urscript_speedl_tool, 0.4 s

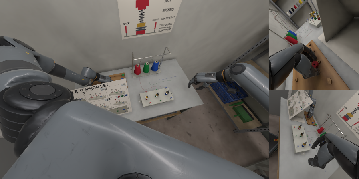R 390 520 297, 0 100 -1, -86 1 51, 21, tips 17 20 123, 26 72 125, 6 44 75, -13 40 67. L -234 714 415, 0 100 1, -99 0 -16, 34, tips 17 -22 123, 26 -72 124, 6 -72 124, -13 -40 67. Base. Head 22 62. Camera 742, 0 88 47, 100 0 0

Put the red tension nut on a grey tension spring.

speedl(in_tool([0.000, 0.000, 0.000, 0.00, 0.00, 0.00]), a=5) # right
rq_move(200) # right
set_thumb([0.000, 0.000, 0.000]) # right
set_index([0.000, 0.000, 0.000]) # right
set_middle([0.000, 0.000, 0.000]) # right
set_ring([0.000, 0.000, 0.000]) # right
speedl(in_tool([0.000, 0.000, 0.000, 0.00, 0.00, 0.00]), a=5) # left
rq_move(190) # left
set_thumb([0.000, -0.013, 0.000]) # left
set_index([-0.001, 0.010, 0.000]) # left
set_middle([0.000, 0.010, 0.000]) # left
set_ring([0.000, 0.000, 0.000]) # left
set_base([0.000, 0.000, 0.000])
set_head([0.00, 0.00])
